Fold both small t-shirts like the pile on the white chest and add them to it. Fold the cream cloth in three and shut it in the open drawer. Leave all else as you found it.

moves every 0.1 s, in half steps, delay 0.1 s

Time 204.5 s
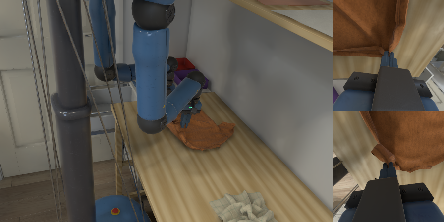C531 R534700545488599505596510528004e498648475 L506711600483598494408482466004e446648565

R561506532504480512500 L517498506494492517500
R560512529504478512500 L516500508494492517500
R554518527504478512500 L514504508495492518500
R546522524504480512500 L511506504495492518500
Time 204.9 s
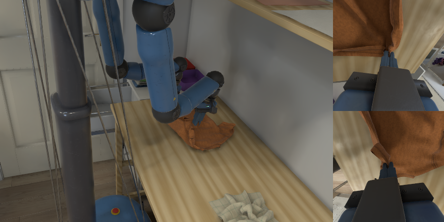C531 R548701552477597505589519542004e510644488 L510711602471595488413468462004e457647571

R539526521504480512500 L511508504494492517500
R532528517506480513500 L509508504494492517500
R525530512506478513500 L507510503496492516500
R520532510504480512500 L504512501496492516500
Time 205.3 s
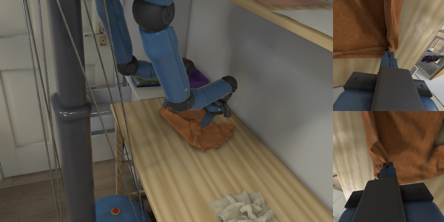C531 R557707557466594503578526557004e522638498 L513713603459589481421455458004e468645576

R511532506504480512500e548454542 L502512501496492516500
R506530502505482510500 L501510503495492513500
R503518499502490505500 L502506501497496507500
hold
